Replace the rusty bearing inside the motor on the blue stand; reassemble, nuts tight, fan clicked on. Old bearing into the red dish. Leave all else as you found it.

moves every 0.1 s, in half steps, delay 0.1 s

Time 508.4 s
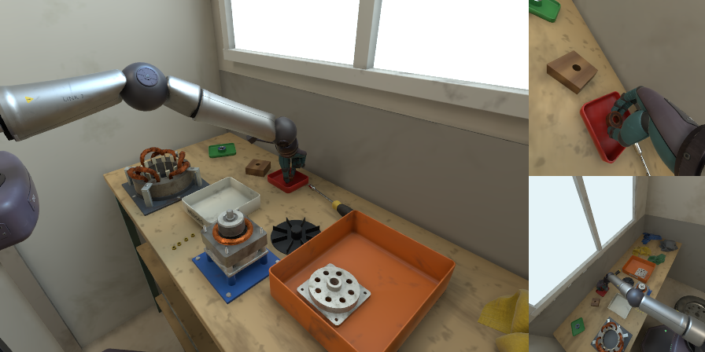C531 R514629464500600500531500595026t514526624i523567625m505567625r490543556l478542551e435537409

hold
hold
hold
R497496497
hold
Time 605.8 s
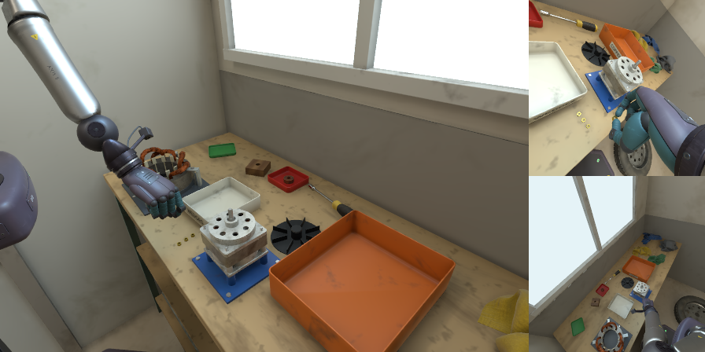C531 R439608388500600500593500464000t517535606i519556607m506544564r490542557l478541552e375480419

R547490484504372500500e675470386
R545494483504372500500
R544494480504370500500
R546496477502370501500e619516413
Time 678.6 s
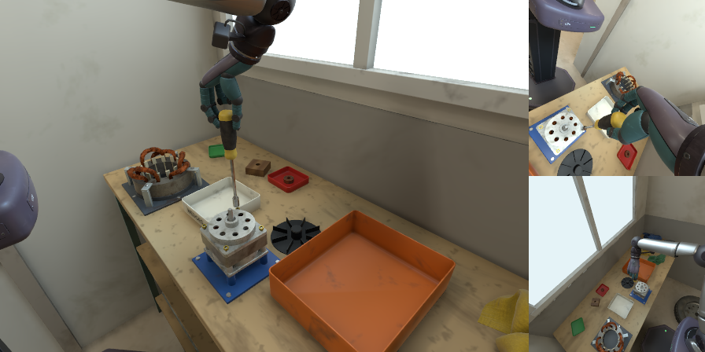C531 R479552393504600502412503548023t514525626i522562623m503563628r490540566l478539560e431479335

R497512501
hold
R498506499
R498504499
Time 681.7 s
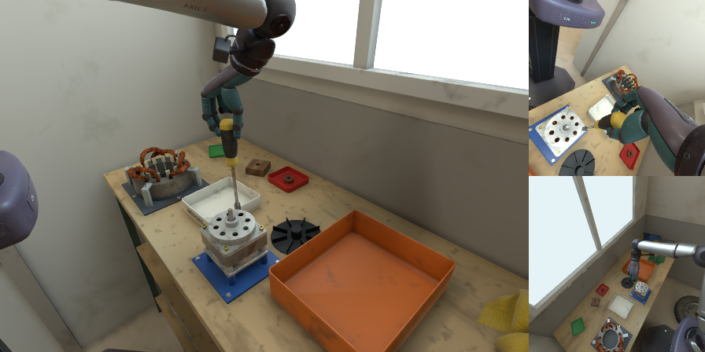C531 R479557393504600501413503549023t514525626i522562623m503563628r490540566l478539560e432480334

R496498498500498500500
hold
hold
hold
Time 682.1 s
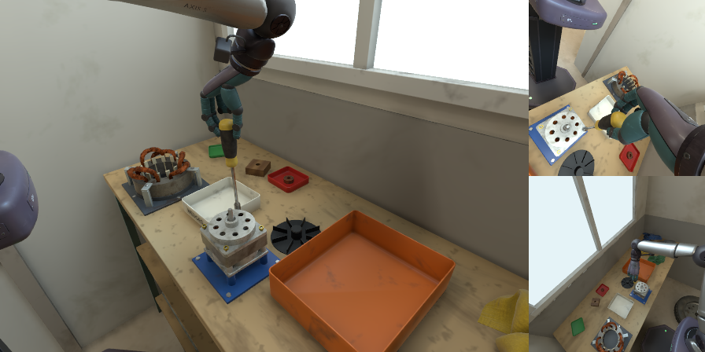C531 R478557392504600501412503548023t514525626i522562623m503563628r490540566l478539560e432480334

hold
Rt500502499i500495498m500496498
Rt501500500i500499500m500499500
Rt500498500i500502500m500502500
Rt500498500i500505501m500505500
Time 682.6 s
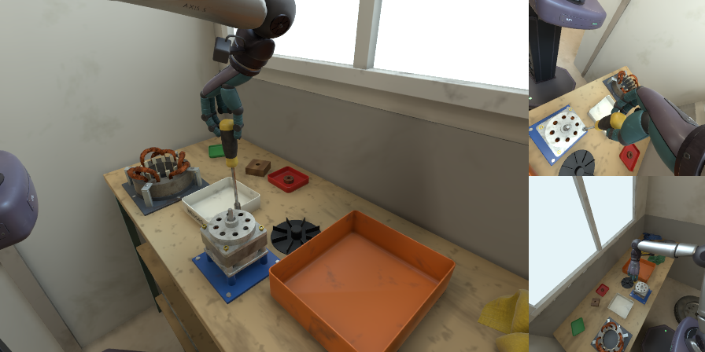C531 R478557392504600501412503548026t514522626i522562623m503563628r490540566l478539560e432480334

Rt500493499i500513501m500515498
Rt501492499i501517502m501515498
Rt501496499i501511501m502510498
Rt501500499i501502501m503502499
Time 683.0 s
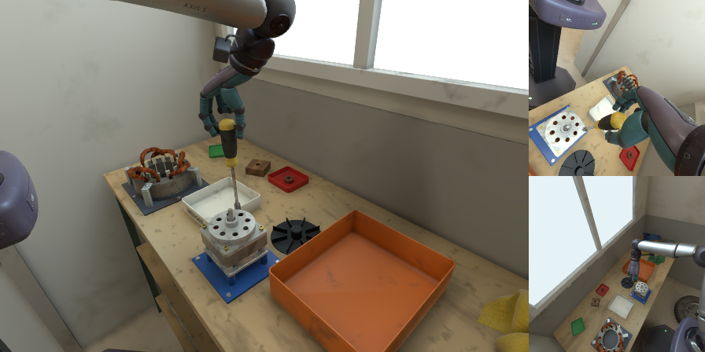C531 R478557392504600501412503548047t514515625i523577625m503577626r490540566l478539560e432480334

hold
Rt500501500
R498502499t500501500m501499500
R501506498499500502500
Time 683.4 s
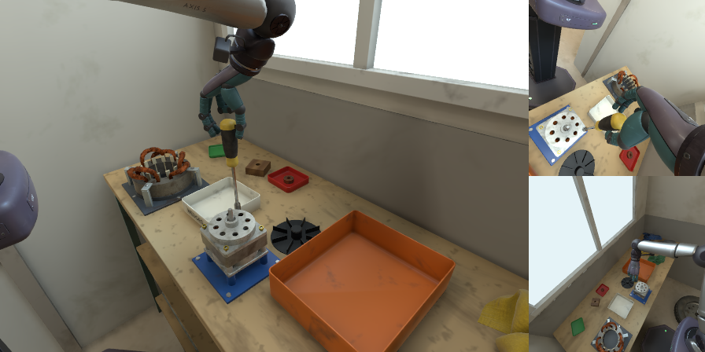C531 R478557392504600501412503548046t515516624i523576625m506577625r490540566l478539560e432480334

R503512499498500505500
R505514498497500507500
R503512497
R501508498
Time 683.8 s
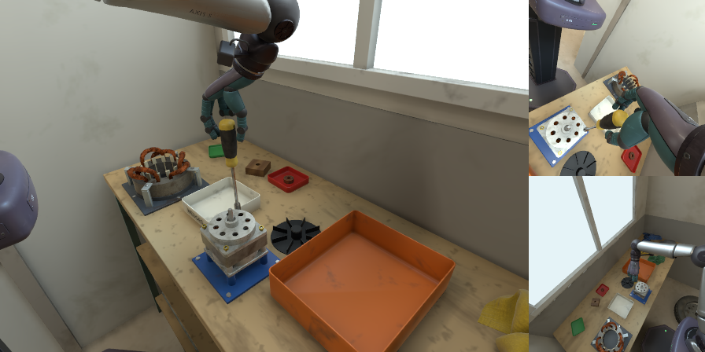C531 R479558392502600501412502548045t515517624i523576625m507577625r490540566l478539560e434482335

R499502497499500502500
R498500499
hold
hold
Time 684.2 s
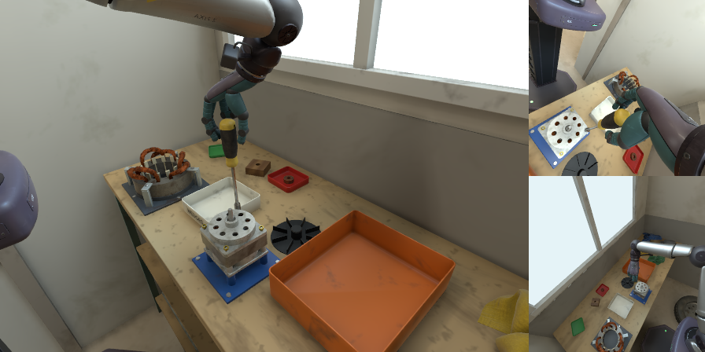C531 R479559392500600500412500548045t515517624i523576625m507577625r490540566l478539560e435483335

hold
Rt500505500i500495500m500495500
hold
Ri500495500m500495500
Rt500504500i500495500m500495500
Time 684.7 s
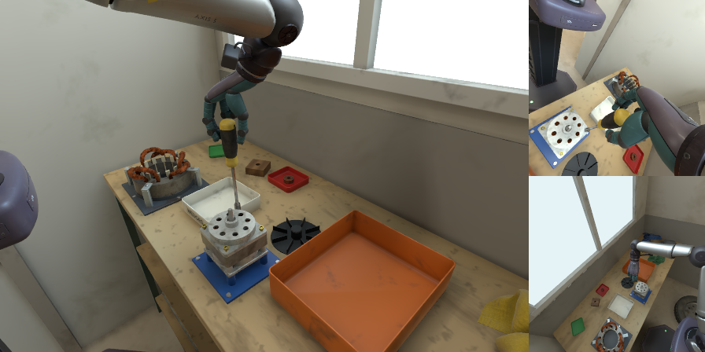C531 R479559392500600500412500548040t515519624i523574625m507574625r490540566l478539560e435483336

Rt500504500i500495500m500495500
Rt500504500i500495500m500495500
Rt500504500i500495500m500495500
Rt500501500i500495500m500499500
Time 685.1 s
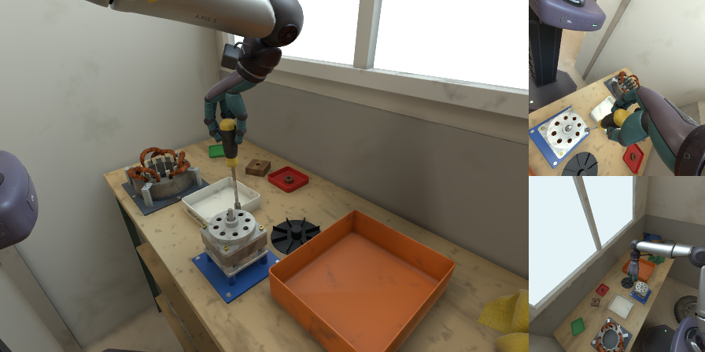C531 R479559392500600500412500548029t515524624i523567625m507568625r490540566l478539560e435483335

Rt500499500i500495500
Rt500505499i500499499m500497499
Rt501514497i499497499m499493498r500500498l501500498
Rt502521495i499494498m499491497r500500497
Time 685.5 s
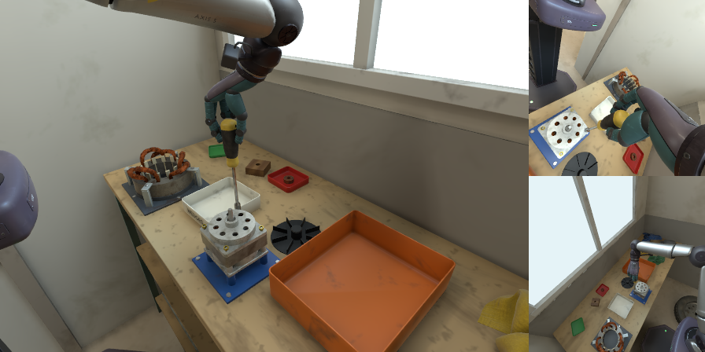C531 R479559392500600500412500548027t515523625i524563626m507566625r490540566l478539560e435483335

Ri499492497m499491496l501500497
Rt501519495i499490497m500489496r500500497
Rr500500497l501500497
Rr500500497
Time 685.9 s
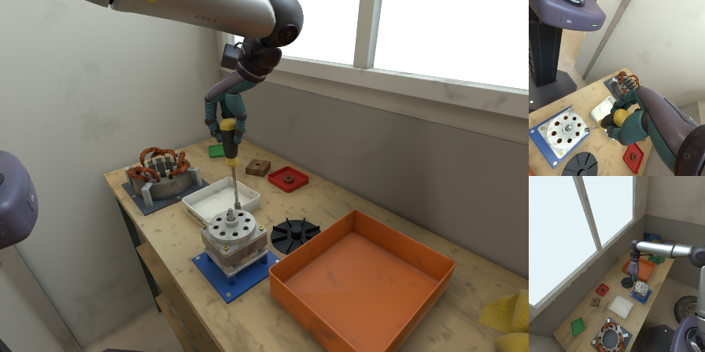C531 R479559392500600500412500548023t515526624i524564625m506566625r490540563l479539557e435483335

R498498499500504500500r500500497l500500498
R498498499500526500500r500500497l500500498
R498498499500554500500
R496498498500594500500r500501498l500501498
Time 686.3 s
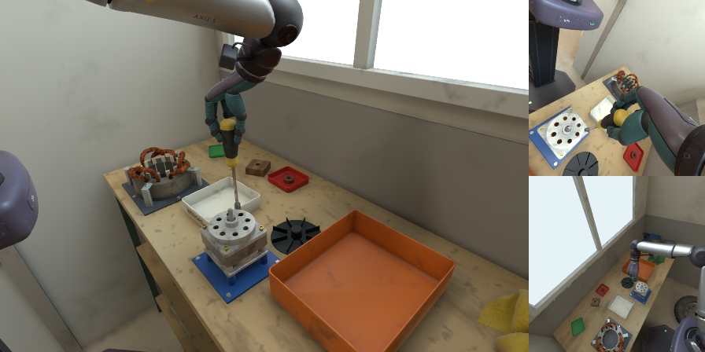C531 R479559392500600500415500553023t515526624i524563625m507565625r490540559l479539554e435483335

R496498500501626498500
R496498498501648498500
R496498498503658499500r499501499l500501499
R498498499502662501500
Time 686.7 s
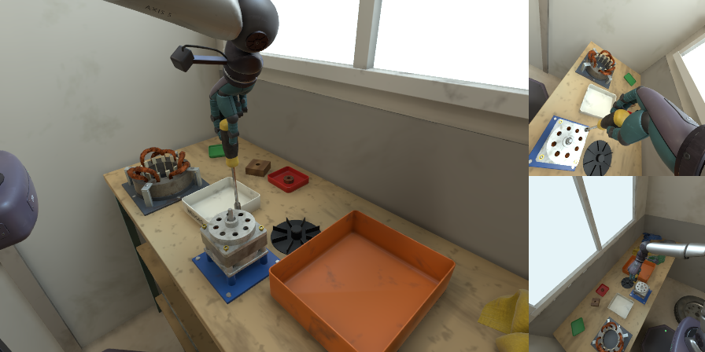C531 R479559392500600499461501592023t515526624i524563625m507565625r490541557l479540552e425474329

R499500497502662501500
R499500497500656500500r500501499l500501499
R498500495501648498500
R498500495499630497500
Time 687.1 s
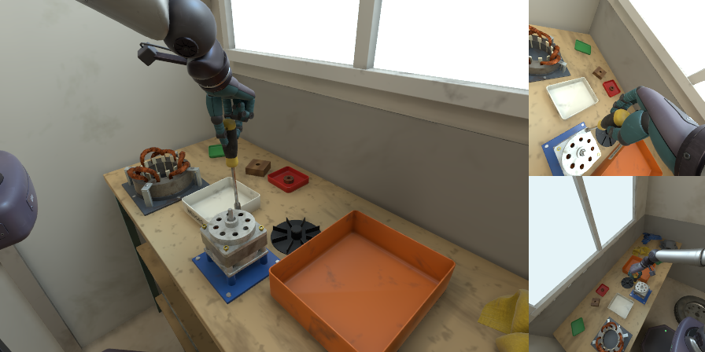C531 R479559392499600499541501591023t515526624i524563625m507565625r490542556l478542551e407461333

R497498497500606496500
R497498497502588496500
R498498499501574498500e453482580
R498498499501570498500
